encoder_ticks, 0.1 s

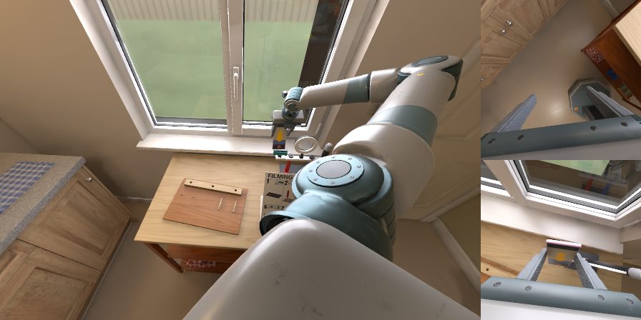R joints 59 102 -85 106 66 -53 66, 393 -749 1110, 25 -29 -92, -76 -65 0, 69. L joints 40 58 -52 123 67 -97 55, 463 331 1058, 0 0 -100, 0 -100 0, 128. Torso joints 948. Base. Head -51 47. Camera 104 -64 1673, 43 -53 -73, -78 -63 0
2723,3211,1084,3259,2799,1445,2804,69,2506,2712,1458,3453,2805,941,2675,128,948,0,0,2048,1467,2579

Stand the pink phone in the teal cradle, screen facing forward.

2714,3215,1061,3250,2713,1470,2914,59,2506,2711,1458,3452,2805,941,2674,128,948,0,0,2048,1468,2579
